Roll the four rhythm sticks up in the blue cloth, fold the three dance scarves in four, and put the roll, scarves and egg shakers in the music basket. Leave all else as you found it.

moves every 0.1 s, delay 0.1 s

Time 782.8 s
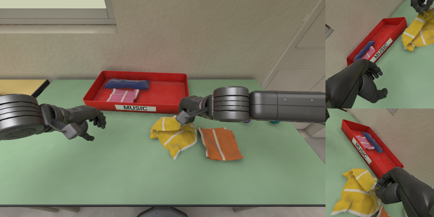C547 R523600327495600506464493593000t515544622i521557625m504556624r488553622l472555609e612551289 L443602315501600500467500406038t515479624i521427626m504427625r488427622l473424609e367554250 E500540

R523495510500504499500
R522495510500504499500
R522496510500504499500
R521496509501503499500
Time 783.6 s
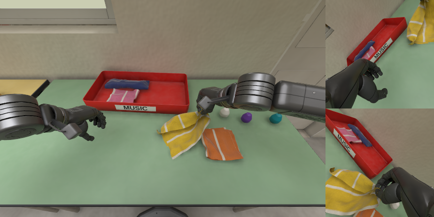C547 R539597334497600507473492596000t515544622i521557625m504556624r488553622l472555609e621551279 L443602315501600500467500406038t515479624i521427626m504427625r488427622l473424609e367554250 E500540

hold
hold
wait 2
L510501499500498500500
L520501498500496500500i500501500
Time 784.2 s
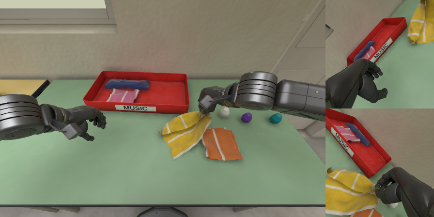C547 R540597335498600507474493596000t515544622i521557625m504556624r488553622l472555609e622550278 L443602315501600500467500406038t515479624i521427626m504427625r488427622l473424609e367554250 E500540

L530502497500494500500t500496500i500503500m500501500
L536503497500492500500t500499500i500501500r500501500l500501500
L540504497500491500500t500497500i500502500m500501500
L543505496500490500500t500501500i500500499l500501500e536496557
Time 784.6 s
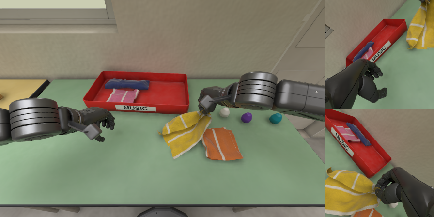C547 R540597335498600507474493596000t515544622i521557625m504556624r488553622l472555609e622550278 L454602314501600500474500403034t515477624i521429626m504427625r488427622l473425609e372553263 E500540

L543507496500490500500i500500499m500501500e542497556
L543508496500490500500i500499500m500499500r500501500l500501500e547500553
L543509496500490500500t500500501m500501500e551503549
L542509496500490499500t500499500i500501500m500501500l500501500e554505542
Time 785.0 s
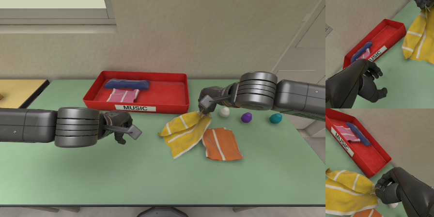C547 R540597335498600507474493596000t515544622i521557625m504556624r488553622l472555609e622550278 L471605313501600500488500401035t515478624i521429625m504428625r488428622l473425609e388553286 E500540

L542510497500490499500t500496500i500501500e556507537
L543511497500490499500t500499500i500501500m500501500r500501500l500501500e558509532
L546514496501489499500t500496499i500501500e563512529
L548516496501488499500t500501500m500501500e566506523
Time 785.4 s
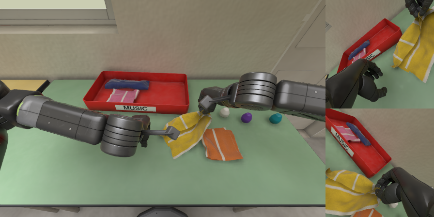C547 R540597335498600507474493596000t515544622i521557625m504556624r488553622l472555609e622550278 L488609312502600500502500400032t515476624i521429625m504429625r488428622l473426609e410555302 E500540

L546519496501488499500e566496517
L542520497501488498500e560498510
L530520497501490498500
L519519498501492499500
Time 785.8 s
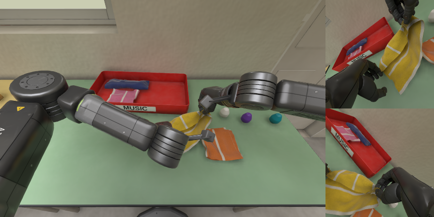C547 R540597335498600507474493596000t515544622i521557625m504556624r488553622l472555609e621550278 L507616311503600502519501402032t515476624i521430625m504430625r488429622l473427609e436556309 E500540

L509517499501495499500
L504516499
L502514500
L501512499
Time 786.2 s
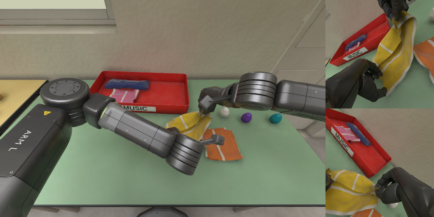C547 R540597335498600507474493596000t515544622i521557625m504556624r488553622l472555609e622550278 L513623310505600503527501404032t515477624i521430625m504430625r488429622l473427609e444563309 E500540

L500509499
L500507499
hold
hold
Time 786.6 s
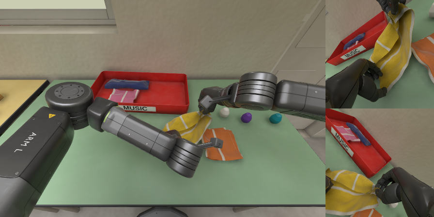C547 R540597335498600507474493596000t515544622i521557625m504556624r488553622l472555609e622550278 L513627310505600503527501404032t515477624i521430625m504430625r488429622l473427609e444564309 E500540

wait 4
L498501499
hold
hold
hold
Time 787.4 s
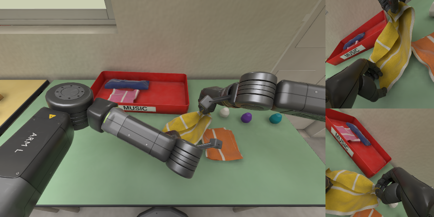C547 R540597335498600507474493596000t515544622i521557625m504556624r488553622l472555609e622550278 L513627310505600503527501404032t515477624i521430625m504430625r488429622l473427609e444564309 E500540

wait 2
L501500500500500503500
L503501500499500505500
L503501500499500504500
hold
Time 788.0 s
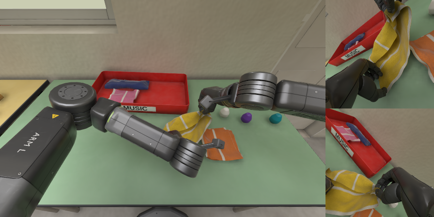C547 R540597335498600507474493596000t515544622i521557625m504556624r488553622l472555609e622550278 L513627310500600502526502404032t515477624i521430625m504430625r488429622l473427609e446564309 E500540

hold
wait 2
L499502500
L499504500
L499505499
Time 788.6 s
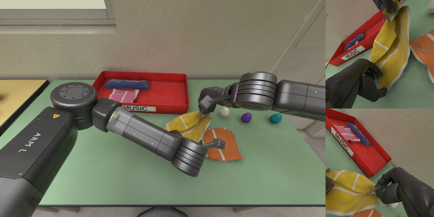C547 R540597335498600507474493596000t515544622i521557625m504556624r488553622l472555609e622550278 L513627311500600502526502404032t515477624i521430625m504430625r488429622l473427609e447564309 E500540

L499505499
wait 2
L499504500i500499500r500501500
Lt501496500i500501500m500501500r500505500l500506500
Lt501495499i500502500
hold
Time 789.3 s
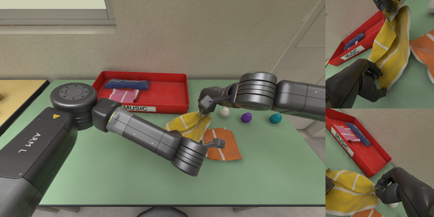C547 R540597335498600507474493596000t515544622i521557625m504556624r488553622l472555609e622550278 L514627311500600501526501404029t515475624i521430625m504430625r488433622l472431610e447564309 E500540

Li500502500m500501500r500502500
L499503499t500499500i500501500l500501500
Lt500501501r500501500
L499503499500500501500t500500501r500501500
L499504500t500498500i500501500m500501500r500501500l500501500
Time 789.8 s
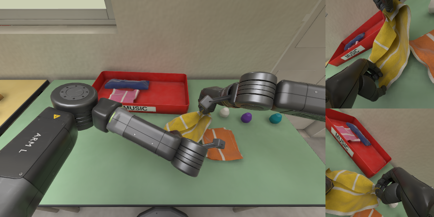C547 R540597335498600507474493596000t515544622i521557625m504556624r488553622l472555609e622550278 L513628311500600502527502404025t516472623i521432625m504431625r488435622l473433609e447565309 E500540

L499504501501500501500t500498500i500502500m500502500r500502500
L498504501l500502500
L498504502t500498500
L498504502501500500500t500498500i500501500m500501500r500501500
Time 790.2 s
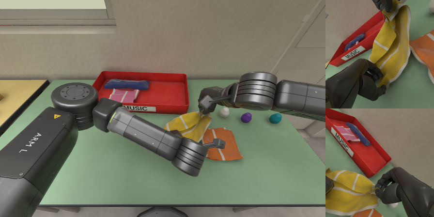C547 R540597335498600507474493596000t515544622i521557625m504556624r488553622l472555609e622550278 L513628311499600502527502404022t515470623i521434625m504433625r488437622l473434609e447564309 E500540

L498504502t500498500i500501500m500501500l500501500
L498504501502500501500r500501500
L498504501t500498500i500502500m500501500r500501500l500501500
L498504501m500501500l500501500
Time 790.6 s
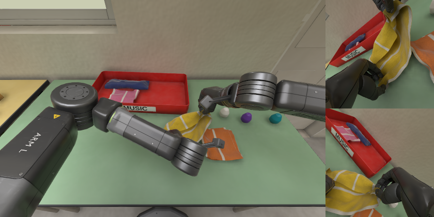C547 R540597335498600507474493596000t515544622i521557625m504556624r488553622l472555609e622550278 L513628312499600504526504404019t515468623i521435625m504434625r488438622l473436609e447564309 E500540

Lm500502500r500501500l500501500
Lt500499500i500501500r500501500l500501500
Lr500502500l500501500
Lt500499500i500501500m500501500l500502500
Lt501495499i500503499m500502499
L499503500501500500500t501492498i500505498m500503499
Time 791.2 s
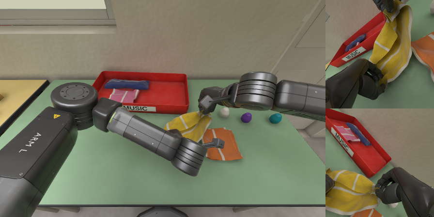C547 R540597335498600507474493596000t515544622i521557625m504556624r488553622l472555609e622550278 L513628312499600504527504404013t515465622i521437625m504437625r488440622l473438609e447564309 E500540

L499503501r500501500
L499503501502500501500
Lt500498500m500501500l500501500
L499502500i500501500
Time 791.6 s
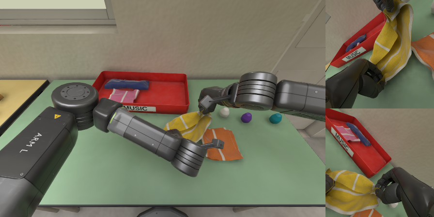C547 R540597335498600507474493596000t515544622i521557625m504556624r488553622l472555609e622550278 L513628313498600506527507404003t516459621i521441623m504440624r488441622l473439609e448564309 E500540

L498502501501500500500t500499500r500501500
L498503502t500499500i500502500m500501500l500501500
L499503501501500500500t500499500
Lr500501500l500501500
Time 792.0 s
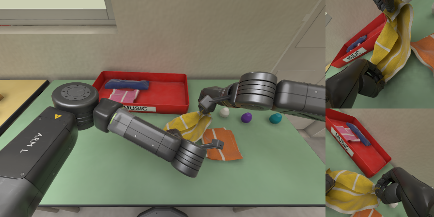C547 R540597335498600507474493596000t515544622i521557625m504556624r488553622l472555609e622550278 L513628314498600507527508404001t516458621i521442623m504440624r488442622l473440609e447564309 E500540

Lt500498500m500501500
Li500502500r500501500l500501500
hold
Lm500501501r500501500l500501500
Lt500498499m500501500r500501500l500501500
Li500503499l500501500
L499503499t500496499m500502500r500501500l500501500
Li500503499
hold
L499502499t500495499i500504500r500501500l500501500
Li500504499
Li499505499m500502500r500501500l500501500
Lt500494498r500502500l500502500
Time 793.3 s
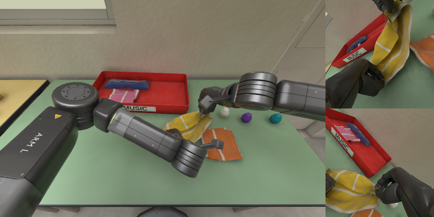C547 R540597335498600507474493596000t515544622i521557625m504556624r488553622l472555609e622550278 L513628314498600508527508404000t516457622i521443624m504444624r488445622l473443609e448564309 E500540

Li499506499
Lm500502500
L499501499i500506498m500502499r500501500
Lt501493497i500506498r500501500l500501500
L499502499t501492497m500502499
Lr500501500
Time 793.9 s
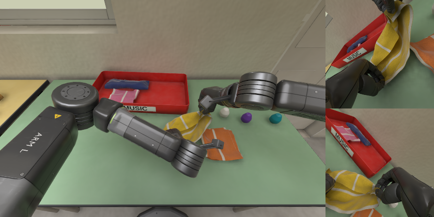C547 R540597335498600507474493596000t515544622i521557625m504556624r488553622l472555609e622550278 L512628314498600508527508404000t516457622i521443625m504446624r488448622l473446609e447564309 E500540

hold
L499501499
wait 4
L500500499
L500499499
L500497500
L499496500
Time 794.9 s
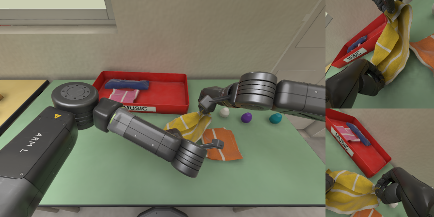C547 R540597335498600507474493596000t515544622i521557625m504556624r488553622l472555609e622550278 L513627314498600507527508404000t516457622i521443625m504446624r488448622l473446609e447564309 E500540

L499494500
L499491499
L500488499
L499484500
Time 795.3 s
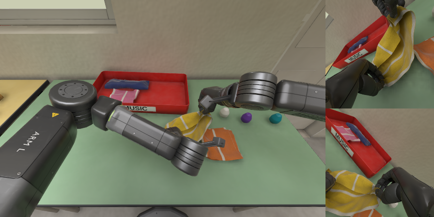C547 R540597335498600507474493596000t515544622i521557625m504556624r488553622l472555609e622550278 L512624314498600507527508404000t516457622i521443625m504446624r488448622l473446609e447563309 E500540

L499482500e501481501
L499481500500501500500e500472501
L499481499500503500500e498474500
L497483500500504500500e494482499
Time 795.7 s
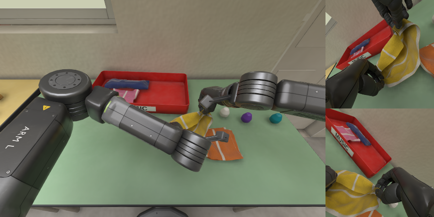C547 R540597335498600507474493596000t515544622i521557625m504556624r488553622l472555609e622550278 L512617314498600508526508404000t516457622i521443625m504446624r488448622l473446609e447556310 E500540

L495486501499505500500
L495489501499504500500
L495491501499504500500
hold
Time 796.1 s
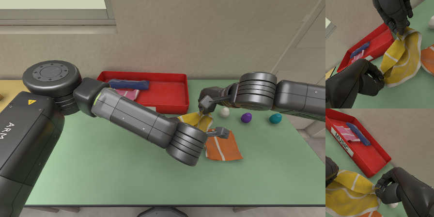C547 R540597335498600507474493596000t515544622i521557625m504556624r488553622l472555609e622550278 L511611314498600507520507402000t516457622i521443625m504446624r488448622l473446609e444550309 E500540

hold
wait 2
R499497498500501500500 L494496499500501500500
R497494497500502500500 L488492500500502500500
R495491496500504500500 L483487501501504500500
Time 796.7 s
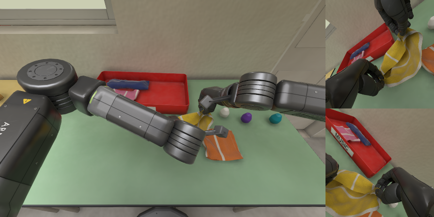C547 R540597335498600507474493596000t515544622i521557625m504556624r488553622l472555609e621550278 L510610314498600506518507402000t516457622i521443625m504446624r488448622l473446609e441549309 E500540

R494490495500505500500 L480486500500505500500
R494489495500505500500 L477484500500505500500
R493488494500505500500 L476483500500505500500
R492488493500505500500 L476482501500506499500e466485489
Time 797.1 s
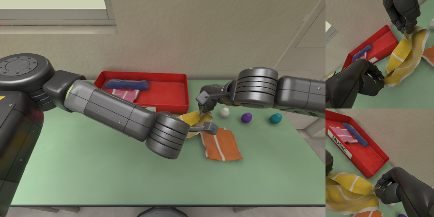C547 R539593333498600507480493598000t515544622i521557625m504556624r488553622l472555609e620548280 L502604315499600507512507401000t516457622i521443625m504446624r488448622l473446609e431545308 E500540

R491487493500506500500 L475482501500506500500
R490487493500506500500 L474483500500506500500
R490487493499506500500 L474482500500505500500
R489488492499506499500 L474482501500505500500
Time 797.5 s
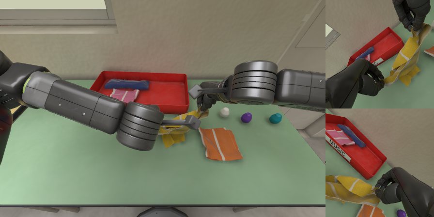C547 R535587331499600507488493599000t515544622i521557625m504556624r488553622l472555609e616544283 L492597315500600507504507400000t516457622i521443625m504446624r488448622l473446609e417540303 E500540

R488488492500506499500 L475483501500504500500
R487488492500507500500 L475483501500504500500
R486487492500507500500 L475484500500503500500
R485488491500507500500e481485512 L474484501500503500500
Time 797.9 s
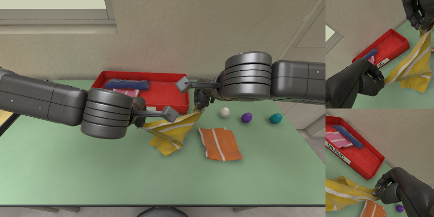C547 R531582328500600507497493600000t515544622i521557625m504556624r488553622l472555609e611540288 L482589316500600507497507400000t516457622i521443625m504446624r488448622l473446609e403538295 E500540

R484488491500507500500e479484512 L474484501500504500500
R483488491500507500500e478484512 L474483500500504500500
R483487491500507500500e476484511 L475483500500504500500e483498482
R483488490500506500500 L475483500500504500500e474500471
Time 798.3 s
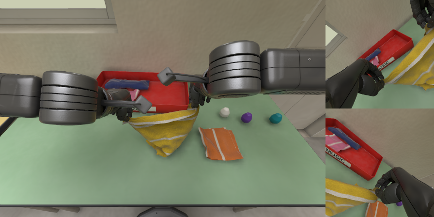C547 R525577324500600507507493600000t515544622i521557625m504556624r488553622l472555609e602534293 L472583316501600507492507401000t516457622i521443625m504446624r488448622l473446609e390537285 E500540

R484489491500507499500 L474484500e474501470
R484487491500508500500e475479505 L474482500500503499500e475501469
R484487491500509500500e473472501 L475483499500503500500i500507498
R484488491500509500500e474468497 L476482498
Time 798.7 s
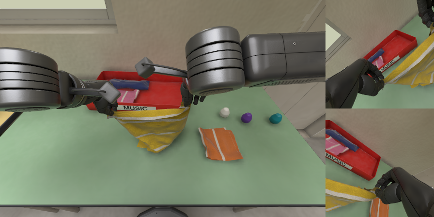C547 R517571320501600507518493598000t515544622i521557625m504556624r488553622l472555609e590524296 L461575316501600507487507401000t516457622i521443625m504446624r488448622l473446609e378538271 E500540

R484488491500509500500e473467494 L476482498500501500500
R485490492500509500500e475469492 L478484497500502500500l500501500
R487491493500508500500e477473491 L480485498
R490492494500506500500e481479492 L484488498
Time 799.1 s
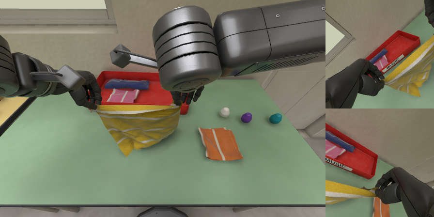C547 R511566317502600507531493595000t516544622i521557625m504556624r488553622l472555609e580512293 L451568315502600507484507401000t516457622i522443625m504446624r488448622l473446609e373539261 E500540

R493494495500505500500e486485494 L488491498
R497497497i499493498e492491496 L494496498
L497499499
hold
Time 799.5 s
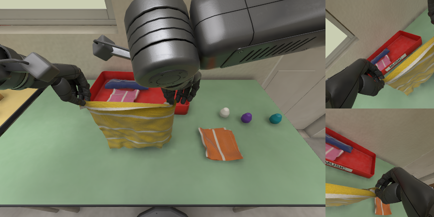C547 R508564316502600507536493593000t517543622i521557625m504555624r488553622l472555609e576508292 L447564315502600507484508402000t516457622i522443625m504446624r488448622l473447609e372540259 E500540

Rt500509497
Ri500492497
Rl500499500
Rr500499500
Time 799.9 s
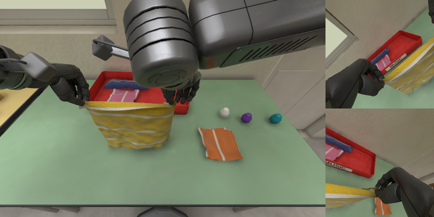C547 R508564316502600507536493593000t517543623i521557626m504555624r488553622l472555609e576507292 L447564315502600507484507402000t516457622i522443625m504446624r488448622l473447609e371540258 E500540

hold
hold
hold
hold
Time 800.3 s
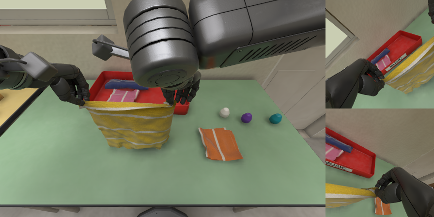C547 R508564316502600507536493593000t517543623i521557625m504555624r488552622l472554609e576507292 L447564315502600507484507402000t516457622i522443625m504446624r488448622l473447609e371540258 E500540

hold
hold
R500501500
R498501500
R496501500
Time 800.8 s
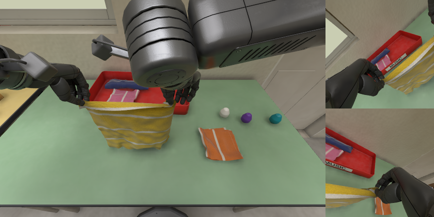C547 R507564316502600506536493593000t517544623i521557625m504555624r488552622l472554609e575507292 L447564315501600507484507402000t516457622i522443625m504446624r488448622l473447609e371540258 E500540

R496501500
L501501500500501500500
hold
hold
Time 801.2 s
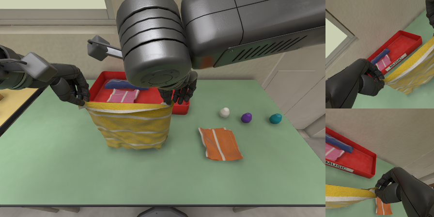C547 R506565316502600506536493593000t517544623i521557625m504555624r488552622l472554609e574507292 L447565315502600507483507402000t516457622i522444625m504446624r488448622l473447609e371540258 E500540

hold
hold
hold
R502500499
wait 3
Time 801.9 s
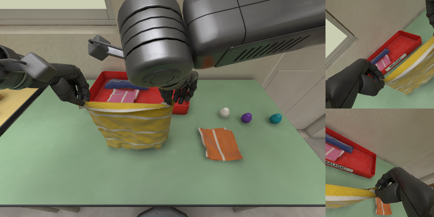C547 R506564316502600506536493593000t517544623i521557625m504555624r488552622l472554609e574507292 L447565315502600507483507402000t516457622i522444625m504446624r488448622l473447609e371540258 E500540

hold
R500501501 L501500500
R501501502 L501500502 B498500500
R501501504 L501500505 B495500500
R501500506 L501500507 B493500501
R501500509 L501500509 B491500501
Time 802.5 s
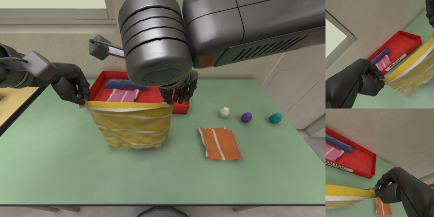C547 R506565317502600506536493593000t517544623i521557625m504555624r488552622l472554609e574508292 L447564316502600507483507402000t516457622i522444625m504446624r488448622l473447609e372540259 E500540

R501501512500501500500 L501501512 B489500501
R502501513 L501501513 B487500501
R502500514 L502500514 B486500501
R502500514 L502500515 B485500501
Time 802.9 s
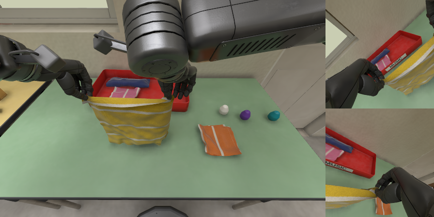C547 R507564322502600506537493593000t517544623i521557625m504555624r488552622l472554609e575509292 L447565322502600507483507402000t516457622i522444625m504446624r488448622l473447609e373540261 E500540

R502501516 L501501517 B485500501
R501501515 L501501516 B485500501
R501500515 L501500516 B485500501
R502501513 L502500514 B486500501
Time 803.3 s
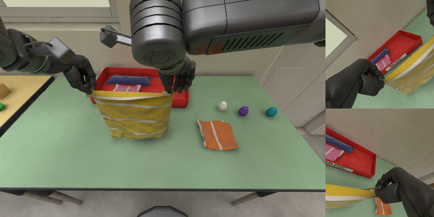C547 R507564328502600506537493593000t517544623i521557625m504555624r488552622l472554609e575511294 L447565328502600507483507402000t516457622i522444625m504446624r488448622l473447609e375540265 E500540

R502501513 L502500513500501500500 B487499501
R502501512 L501501512 B489499501
R501500509 L501500509 B492500501
R501500506 L501500507 B494500500
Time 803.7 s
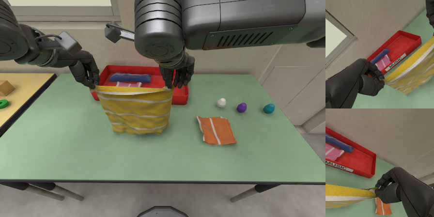C547 R507565333502600506537493593000t517544623i521557625m504555624r488552622l472554609e575512295 L448565333502600507483507402000t516457622i522444625m504446624r488448622l473447609e376540268 E500540

R500501504e499498499 B496500500
L501501502
R501500500
hold
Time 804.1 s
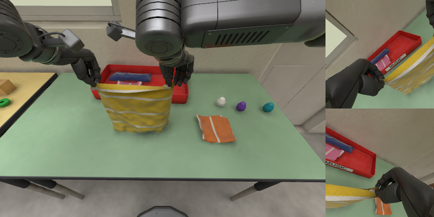C547 R507565335502600506537493593000t517544623i521557625m504555624r488552622l472554609e575512295 L448564335502600507483507402000t516457622i522444625m504446624r488448622l473447609e377540269 E500540

hold
hold
hold
hold
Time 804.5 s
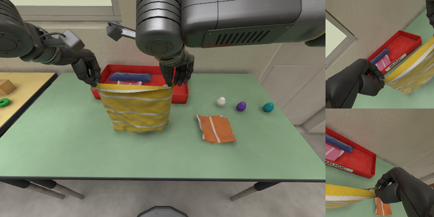C547 R507565335502600506537493593000t517544623i521557625m504555624r488552622l472554609e575512295 L448565335502600507483507402000t516457622i522444625m504446624r488448622l473447609e377540269 E500540

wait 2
R499497505 L499497505
R497494512499499500500 L497494512499500500500
R495492518498499501500 L495491518498500501500
R494491522497499501500 L494490522497500501500
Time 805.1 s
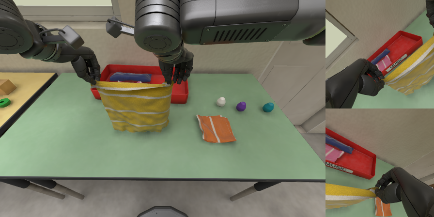C547 R507563338502600506536494593000t517544623i521557625m504555624r488552622l472554609e574512295 L447563338502600506483507402000t516457622i522444625m504446624r488448622l473447609e378539270 E500540

R494491525497499501500 L494490525497500501500
R494492527497499501500 L494492527497500501500
R495495529498499501500 L494495528498500501500
R495498530499499501500e486505505 L495498530
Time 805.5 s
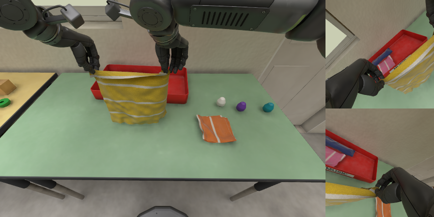C547 R504560347501600501535498594000t517544623i521557625m504555624r488552622l472554609e570514297 L444560347500600502482502402000t516457622i522444625m504446624r488448622l473447609e382537275 E500540

R496501533e484507506 L496500533499500500500
R496501536e481508506 L496501536
R496502535 L496502535
R497503531 L496504531e514498514
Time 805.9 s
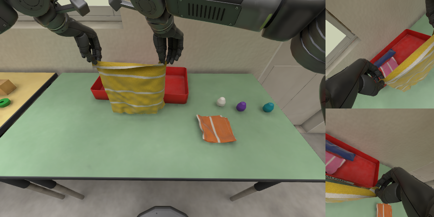C547 R501559363500600500534500594000t517544623i521557625m504555624r488552622l472554609e561518300 L442559363500600499482499402000t516457622i522444625m504446624r488448622l473447609e389537284 E500540

R498504521 L498504521
R500505510 L499504510
R500508500 L500507500
R501511495 L500511495
